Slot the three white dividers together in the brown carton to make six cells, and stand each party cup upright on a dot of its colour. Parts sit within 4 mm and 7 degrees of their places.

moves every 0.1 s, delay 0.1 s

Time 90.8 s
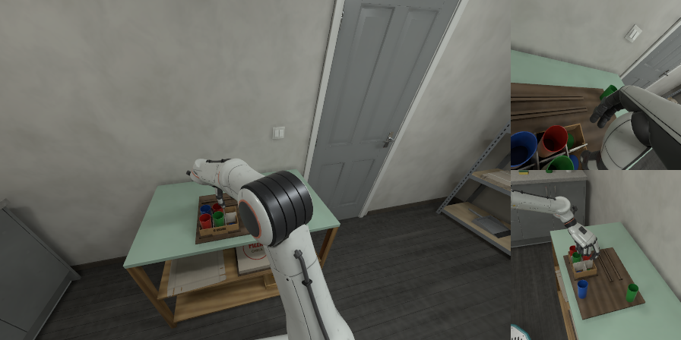C532 R466649414501600500551499586059t521526677i534607678m509607678r486557594l470555584e510549301

R556500489500498500500
R555502490500498500500
R553505490
R548508491499499500500
R533511493
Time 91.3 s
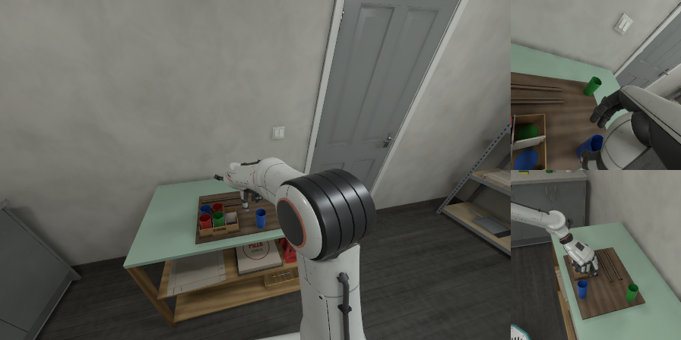C532 R498651409500600501547500588059t521526677i534607678m509607678r486557594l470555584e523541291

R517511496500499499500
R506508498
R502502499
hold
hold
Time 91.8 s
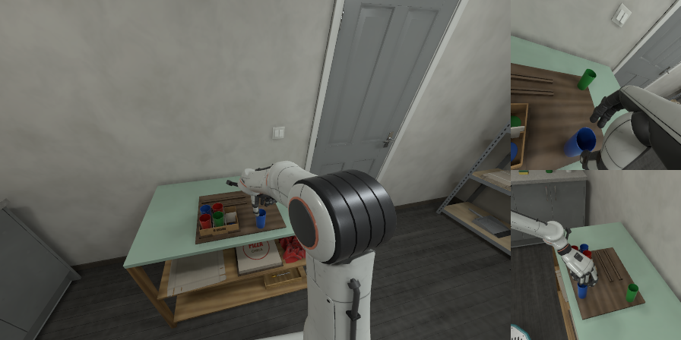C532 R508655407500600500546500589059t521526677i534607678m509607678r486557594l470555584e526540289

hold
R500505500
R500511500
R501519499
R501522499
